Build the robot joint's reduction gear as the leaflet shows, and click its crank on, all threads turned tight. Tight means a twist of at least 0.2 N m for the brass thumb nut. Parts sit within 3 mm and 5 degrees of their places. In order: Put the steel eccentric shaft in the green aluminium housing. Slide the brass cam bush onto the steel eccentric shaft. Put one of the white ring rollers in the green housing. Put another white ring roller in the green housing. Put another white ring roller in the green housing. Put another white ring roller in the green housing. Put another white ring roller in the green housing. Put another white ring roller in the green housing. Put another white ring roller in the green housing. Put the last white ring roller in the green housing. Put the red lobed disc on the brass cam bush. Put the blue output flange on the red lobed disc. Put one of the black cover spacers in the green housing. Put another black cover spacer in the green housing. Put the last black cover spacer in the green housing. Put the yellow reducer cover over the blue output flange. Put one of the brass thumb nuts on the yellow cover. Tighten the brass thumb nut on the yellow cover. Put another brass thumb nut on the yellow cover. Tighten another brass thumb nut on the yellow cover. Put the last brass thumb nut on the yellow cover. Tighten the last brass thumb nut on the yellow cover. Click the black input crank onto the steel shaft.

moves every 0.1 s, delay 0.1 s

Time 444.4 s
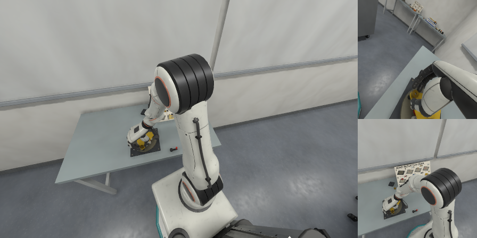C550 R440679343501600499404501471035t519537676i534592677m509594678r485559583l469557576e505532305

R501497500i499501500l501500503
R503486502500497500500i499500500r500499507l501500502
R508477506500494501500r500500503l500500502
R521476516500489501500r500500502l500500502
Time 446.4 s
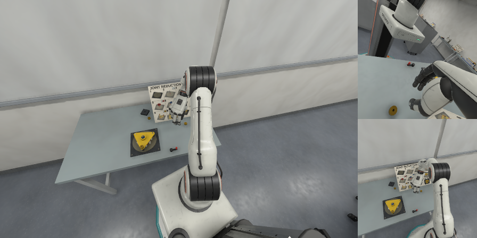C550 R505676397496600495455494411036t521538677i533595678m509595678r486557594l470555585e521558345

R518521514501488498500
R508513506501493499500
R502503501501497499500
R501499500
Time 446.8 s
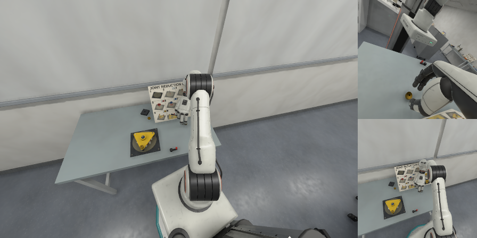C550 R514684404498600494471493405036t521538677i533595678m509595678r486557594l470555585e522568353

hold
R500501499
R501507498
R502514497501500499500
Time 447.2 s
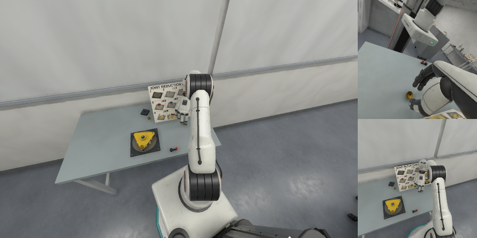C550 R514684404498600494472494404036t521538677i533595678m509595678r486557594l470555585e521568353

R503515497
R502512498
R502510498
R500508499
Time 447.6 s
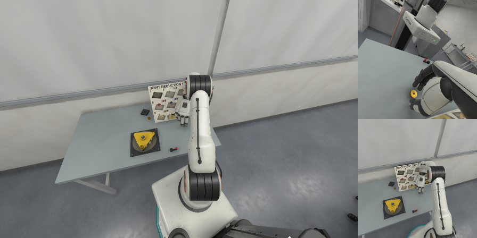C550 R515690403499600495471495404036t521538677i533595678m509595678r486557594l470555585e522570354

R500504499
hold
Rt500499500
hold
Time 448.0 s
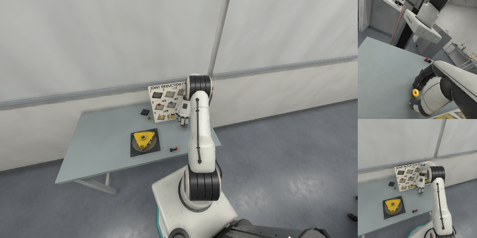C550 R516692404500600496472496404034t521539676i533595678m509595678r486557594l470555585e522570354

Rt500502500i500497500m500496500
R499500498t500504500i500495500m500495500
Ri500495500m500495500
Rt500504500i500495500m500495500
R500500498t500504500i500495500m500495500
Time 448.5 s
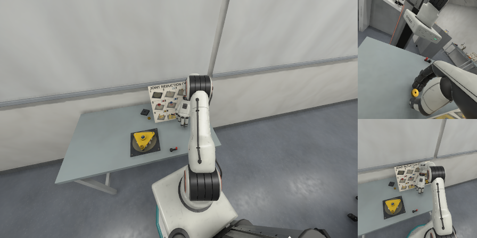C550 R515692404499600496472496404027t521542676i533589678m509590678r486557594l470555585e522570354

Rt500504500i500495500m500495500
Rt500505500i500494500m500495500
Rt500505500i500497500m500495500
Rt500501500i500500499m500494500
